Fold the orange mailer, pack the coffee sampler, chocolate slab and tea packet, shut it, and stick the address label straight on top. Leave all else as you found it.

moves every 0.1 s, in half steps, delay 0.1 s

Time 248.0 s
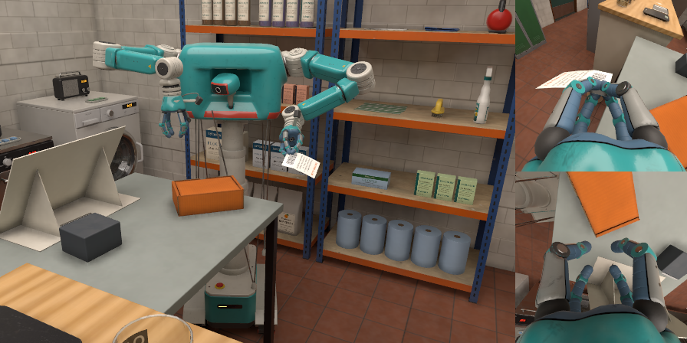C520 R430597601506600495426501433042t500473623i527500623m500527623r472500623e365539642 L524610590487535407440423479000t500504622i507500622m500495622r493500622e593556653

R496512485502484502500 L400508509500538502500t502471474m502536459r534504468
R498512486500484502500 L398510517500538500500t502471474m502536459r534504468e460508470
R496512487499484504500 L399514523500538500500t502471474m502536459r534504469
R496512487501484504500 L402514530500536500500t502471474m502536459r534504469
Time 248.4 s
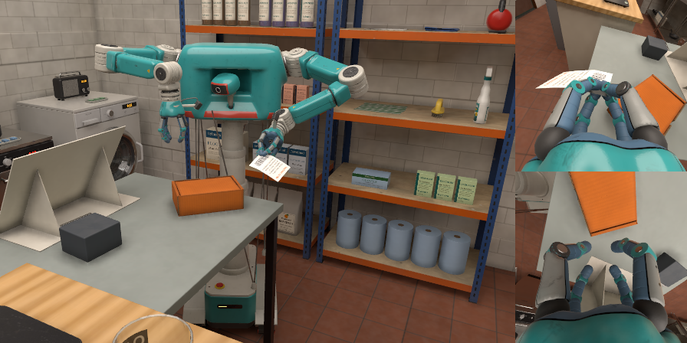C520 R429601597505600497434501425042t500473623i527500623m500527623r472500623e367541640 L501613592461535415437423497000t500504622i507500622m500495622r493500622e586558647

R496510485502484502500 L406516536500536500500t502471474m502536459r534504469
R496510485500484502500 L405516538500536500500t502471474m502536459r534504469
R496512485500484502500 L405518538502536500500t502471474m502536459r534504469
R496512485501484504500 L405516540502536500500t502471474m502536459r534504469
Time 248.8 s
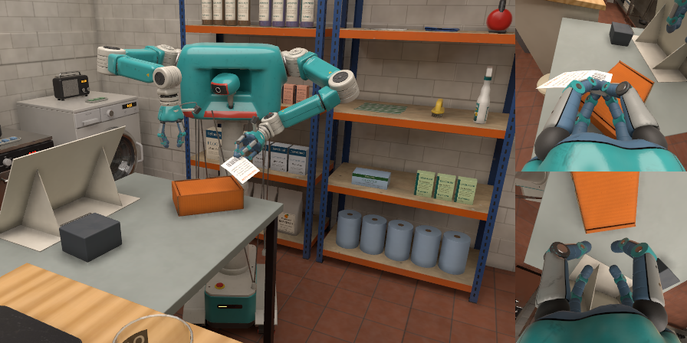C520 R428604594503600499444500417042t500473623i527500623m500527623r472500623e370543639 L480617600440535428438423514000t500504622i507500622m500495622r493500622e576562642

R496512485501486504500 L407516541500534500500t502471474m502536459r534504469
R496510487500486502500 L405518540500534500500t502471474m502536459r534505469
R497508491500488502500 L427514531500528500500t502471474m502536459r534505469
L465504515t502471474m502536458r534505469
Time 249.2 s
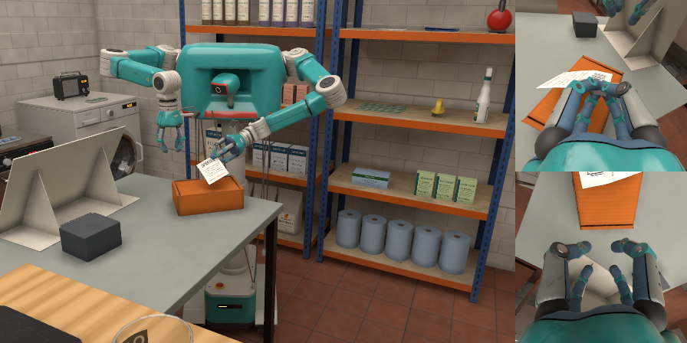C520 R427607591501600500453500412042t500473623i527500623m500527623r472500623e372545638 L460621609424536446444422528000t500504622i507500622m500495622r493500622e565567638

Lt502471474m502536459r534505470
R502496502500500500500 L502496502500500500500t502471474m502536459r534505470
Lt502471474m502536459r534505470
Lt502471474m502536459r534505470
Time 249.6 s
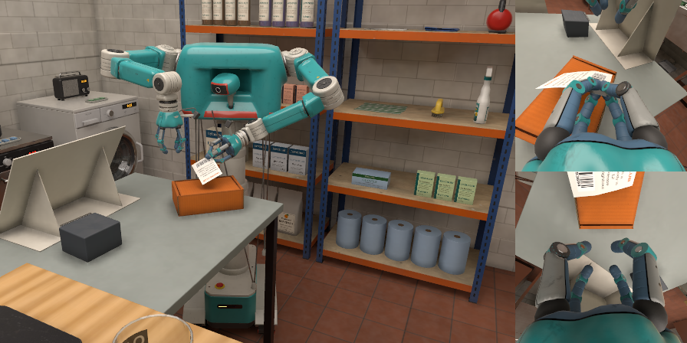C520 R427607590500600500455500411042t500473623i527500623m500527623r472500623e373545638 L457622610422536449445423530000t500504622i507500622m500495622r493500622e562567638

R506506501 L500502498500502500500t502471474m502536459r533505470
R515520496 L498512490500504500500t502471474m502536459r533505470
R521532495 L496518485500506500500t502471474m502536459r533505470
R523534493 L496520485500508500500t502471474m502536459r533505470
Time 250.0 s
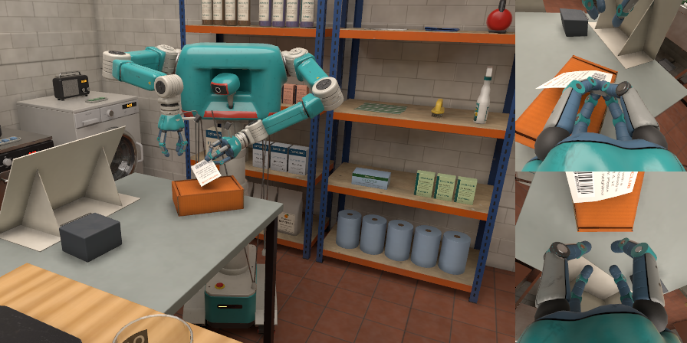C520 R429610590500600500455500411042t500473623i527500623m500527623r472500623e375546637 L457624608421536450445423531000t500504622i507500622m500495622r493500622e562568638

R523534493 L497520493t502471474m502536459r533505470
R523534493e529514492 L499522504t502471474m502536458r533505470
R523534495e527516494 L503522509t502471474m502536458r533505470
R523532493 L505520509t502471474m502536459r533505471
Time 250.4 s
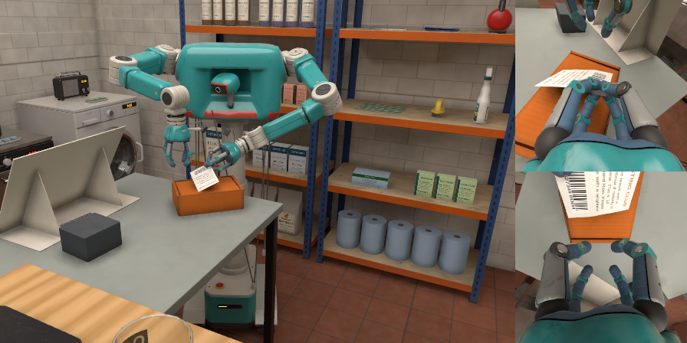C520 R435619587500600500454500411042t500473623i527500623m500527623r472500623e382552635 L457630607420536453446423533000t500504622i507500622m500495622r493500622e562574640

R523534495 L505520507t502471474m502536459r533505471
R523532493 L505518507t502471474m502536459r533505471
R517526496 L505514507t502471474m502536459r533505471
R508510499 Lt502471474m502536459r533505471
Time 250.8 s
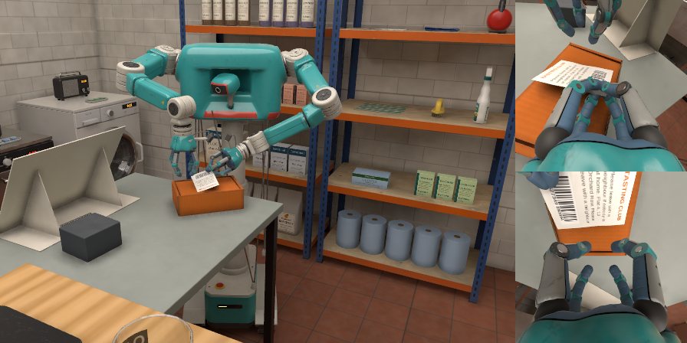C520 R439626586500600500455500411042t500473623i527500623m500527623r472500623e387556634 L458634608420536453446423533000t500504622i507500622m500495622r493500622e562578641

Lt502471474m502536459r533506471
R500496502 Lt502471474m502536459r533506471
Lt502471474m502536459r533506471
Lt502471474m503536459r533506471
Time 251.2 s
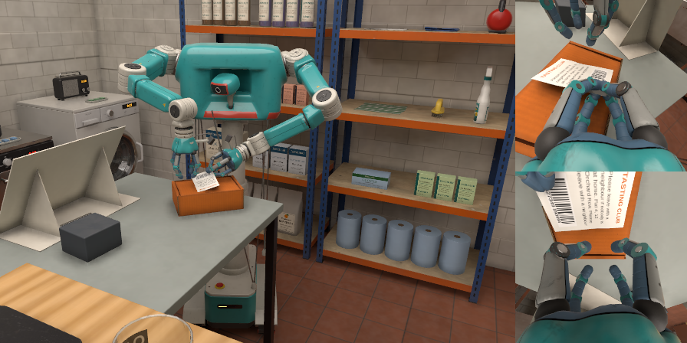C520 R440627586500600500455500411042t500473623i527500623m500527623r472500623e388557634 L458634608420536453446423533000t500504622i507500622m500495622r493500622e562578642

R504500503 Lt502471474m503536458r533506471
R520512503 Lt502471474m503536459r533506472
R540526506 Lt502471474m503536459r532506472
R545532507 L500498500t502471474m503536459r532506472
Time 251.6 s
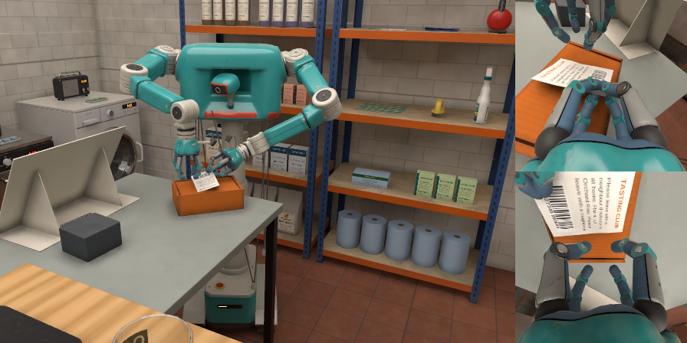C520 R444630586500600500454500411042t500473623i527500623m500527623r472500623e392559634 L458634608420536453446423533000t500504622i507500622m500495622r493500622e562578642

R540532506 Lt502471474m503536459r532506472
R523530506 Lt502471474m503536459r532506472
R510526503 Lt502471474m503536459r532506472
R502522500 Lt502471474m503536459r532506472
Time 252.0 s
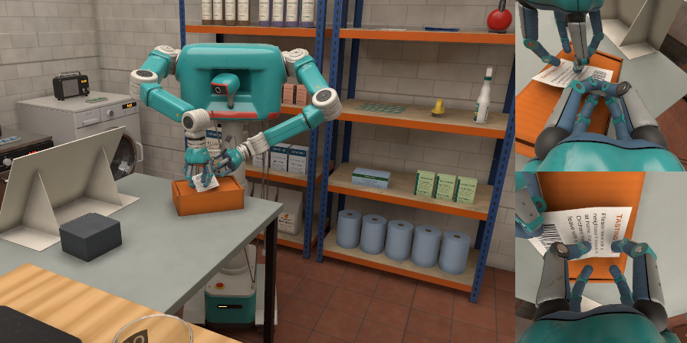C520 R449636587500600500454500411042t500473623i527500623m500527623r472500623e398563634 L458634608420536453446423533000t500504622i507500622m500495622r493500622e562578642

R502520502 Lt502471474m503536459r532506472
R499516504 Lt502471474m503536459r532506472
Rt500497501 Lt502471474m503536458r532506472
Rt500496501i503500501 Lt502471474m503536458r532506472
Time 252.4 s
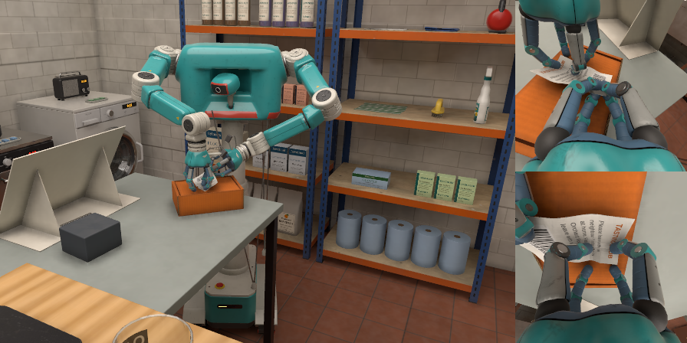C520 R450638586501600500454500411039t500475622i525500622m500527623r472500623e399565634 L458634608420536453446423533000t500504622i507500622m500495622r493500622e562579642

Rt500495502i504500502 Lt502471474m503536458r532506472
Ri505500502 Lt502471474m503536458r532506472
Rt500494502 Lt502471474m503536459r532506473
Ri506500502 Lt501477482i470500474m502531471r526503481
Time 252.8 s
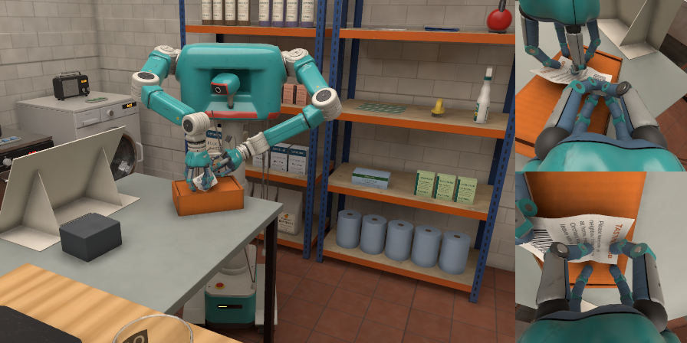C520 R450638586501600500454500411039t500475622i525500622m500527623r472500623e399565634 L458634608420536453446423533000t500504622i507500622m500495622r493500622e562578642

Rt500493503i507500503 L500494500t500491495i488500493m501512492r510502495
Ri508500503 L500494502t500501500i501500500m500499500r499500500
R497510506t500492503 L500494502t500502500i502500500m500498500r498500500
Ri509500503 Lt500503499i503500499m500497499r497500499
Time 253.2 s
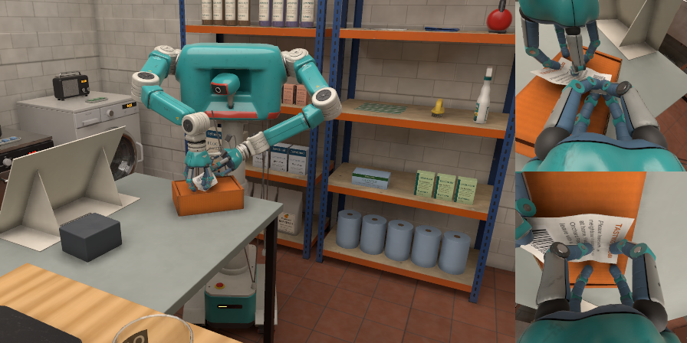C520 R450638586501600500454500411039t500475622i525500622m500527623r472500623e399565634 L458634609420536453446423533000t500506623i509500623m500493623r491500623e562578641

Rt500491503i509500503 L500496502t500503499i503500499m500496499r497500499
Ri510500503 L502494502t500514499i511500500m500487500r488500499
R499508504i510500503 Lt500516499i511500501m500485500r489500500
R499508506t500492502i510500503 L498496502t500513500m500486500r491500501
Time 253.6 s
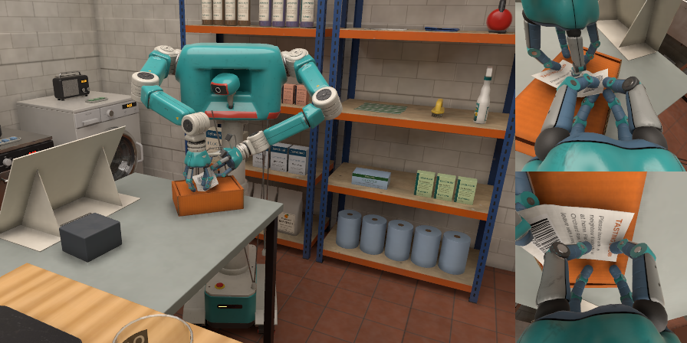C520 R450638586501600500454500411042t500472624i526500623m500527623r472500623e399565634 L458633609420536452446423533023t500519622i517500622m500482622r483500622e563577641

Ri510500503 L497496504t500504501m500489500
R499506504i510500503 Lt500499501m500492501
Ri510500503 L500496500
Rt500496501 L500494502m500498501
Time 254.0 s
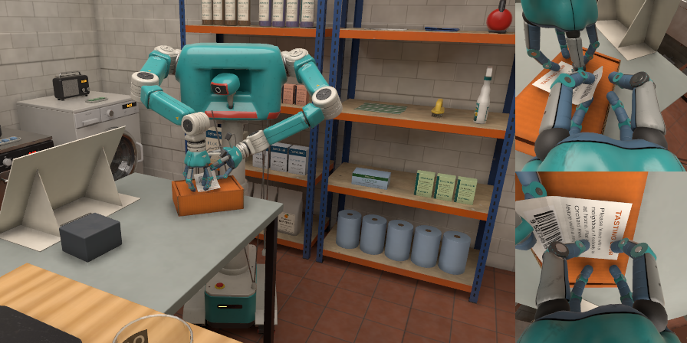C520 R450638586501600500455500411045t500469624i527500623m500527623r472500623e399565634 L458633609420536452446423533036t500523623i521500623m500473622r479500623e562577641

L506494511m500501501
Rt500499500 L511494518m500505501
L517494523m500510499
Rt500502499 L518492527m500513498
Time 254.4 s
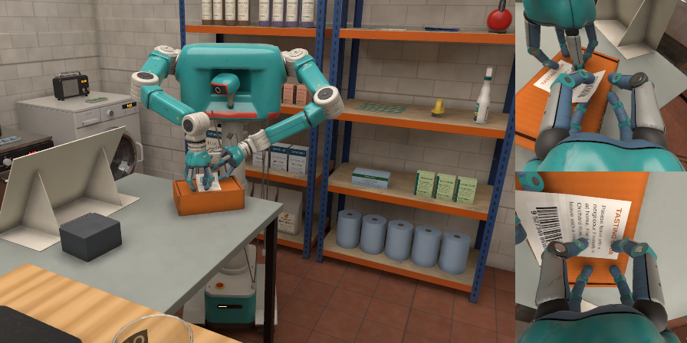C520 R450638587501600500455500411047t500467625i528500623m500527623r472500623e399565634 L459632611420536452446423533043t500522623i521500623m500465625r479500623e564577641

Rt500503499 L518490529m500517496
Rt500504499 L520488529m500519495
Rt500505498i497500499m500496499r504500499 L526484532m500521494
Rt500509497i487500496m500490497r510500497 L531480535m500517494
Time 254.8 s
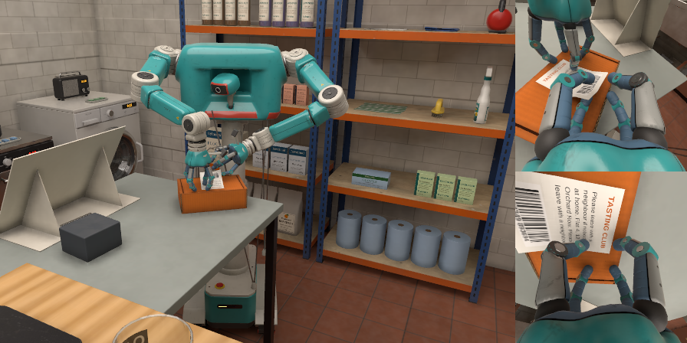C520 R450638587501600500455500411044t500470624i531500624m500527623r472500623e398565634 L463631616420535452446423533035t500522623i521500623m500473625r479500623e568576643

R496506501t500501500i498500500m500501501r499500501 L533478537m500515494
L529478535m500512495
Rr492500503 L519484523
Rt500500501m500503500r493500502 L508492511m500509496
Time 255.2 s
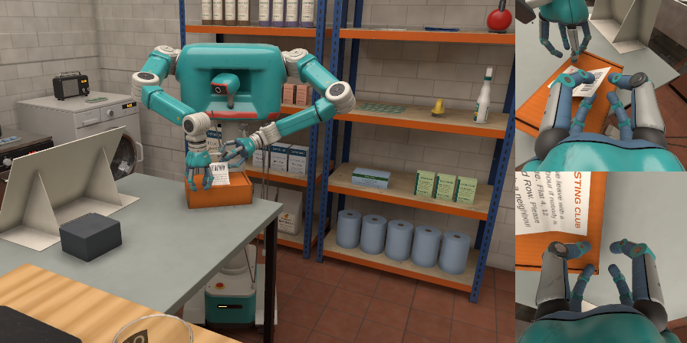C520 R450639587501600500455501411042t500471623i526500623m500526623r476500622e399565634 L470627622420536452446423533028t500522623i521500623m500481623r479500623e575573644

Ri501500500r493500502 Lm500508496
Rt500502500r493500502 Lm500507496
Rt500503500r493500502 L499498504502500498500m500506496
L496504501509500491500m500505497
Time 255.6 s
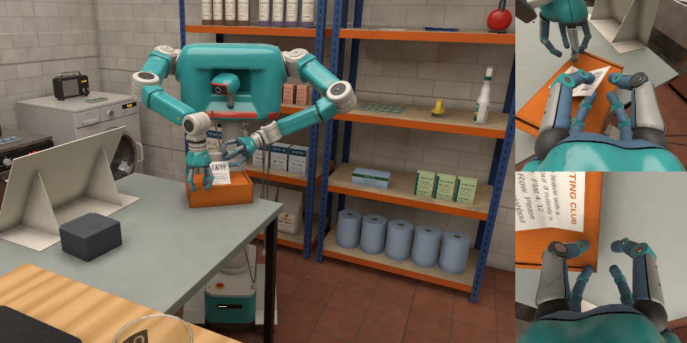C520 R450638587501600501455501411045t500470624i527500623m500528623r474500623e399565634 L470627623420536453446423533026t500522623i521500623m500482622r479500623e575572645

Rt500504500 L492510501517498482500
Rt500504499r494500502 L490514500520496477500m500502498
Rt500504499 L490516500522496477500m500499500
Rt500504499r494500501 L490518500520496477500m500497501
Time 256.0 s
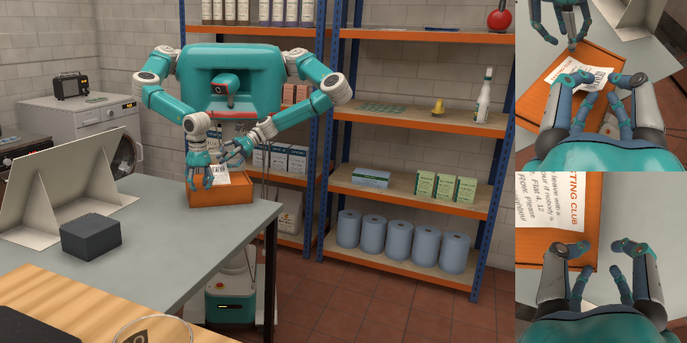C520 R450638587500600501455501411042t500473623i528500623m500528623r473500623e399565634 L468630623427553457434428521023t500522623i521500623m500485620r479500623e567562638

Rt500501500 L492518501519496479500m500496502
Rt500499500r493500502 L494516501517496480500m500495502
L496514501515496482500m500495502
L498510500510496487500m500493503
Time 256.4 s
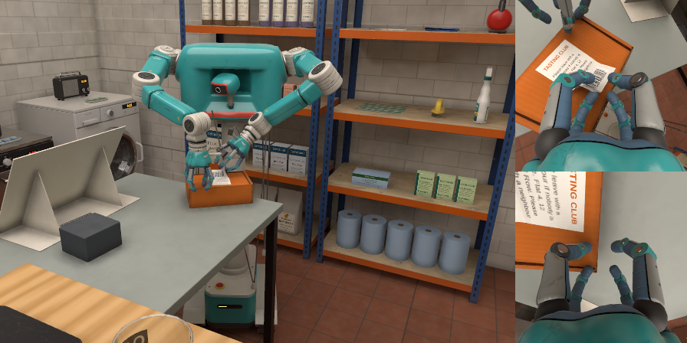C520 R450638587500600500455500411041t500474623i528500623m500528623r472500623e399565634 L467634623436567462425435512026t500522623i521500623m500482621r479500623e558554634

Rt500499500 Lm500497502
hold
hold
Rt500499500 L494496501505496495500t500502500i503500500m500498500r497500500
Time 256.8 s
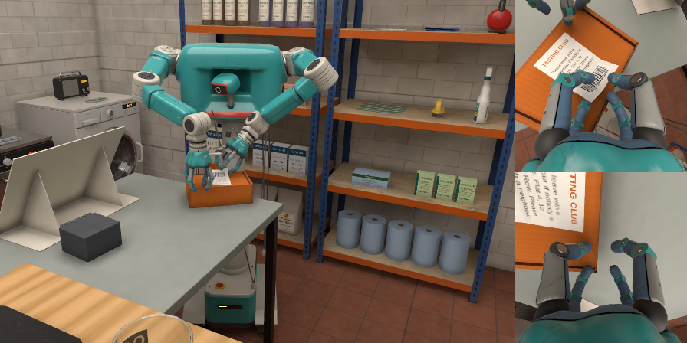C520 R450638587500600500455500411041t500473623i528500623m500528623r472500623e399565634 L467635623439571464422438509030t500522623i521500623m500478623r479500623e554551633

Rt500498500r494500503 L492496499508492489500t500504500i505500500m500496499r495500500
Rr494500503 L490496497510490487500t500505500i505500500m500495499r495500500
Rt500499500 L492496497510490487500i504500500m500496500r496500500
Rt500501500 L492496497510488487500t500504500i505500500m500495500r495500500
